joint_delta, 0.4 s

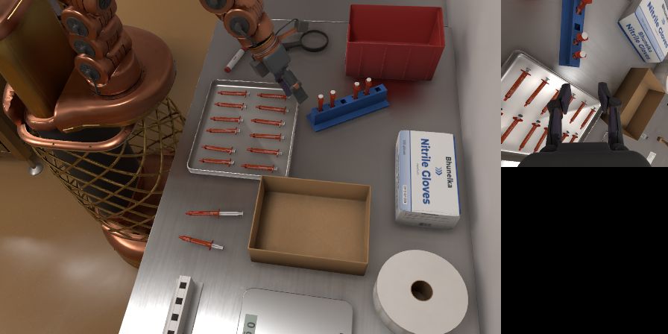R joints 10 5 4 28 -18 9 -43, 593 -131 133, 47 -13 -87, 57 -71 41, 46. Torso joints 577. Camera 690 -856 932, -17 53 -83, 98 17 -9

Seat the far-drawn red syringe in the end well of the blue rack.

R535522649493609497308500
